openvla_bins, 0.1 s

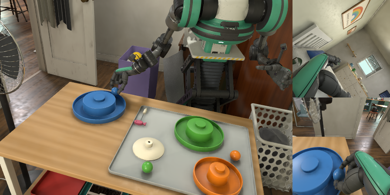R -147 -40 1159, -39 91 12, -77 -39 51, 19, tips 15 22 124, 15 69 126, 7 44 68, -10 42 60, -22 41 54. L 492 -96 951, -84 7 -54, -51 -46 73, 96, tips 15 12 123, 21 -106 124, 4 -106 125, -13 -107 122, -28 -104 102. Base. Camera 655, 7 -84 -54

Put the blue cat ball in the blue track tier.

128 133 131 128 128 128 10 129 128 129 128 128 128 128 128 128 128 128 128 128 128 128 128 128 128 128 128 128 255 128 128 128 128 128 128 128 128 128 128 128 128 128 128 128 128 128 128
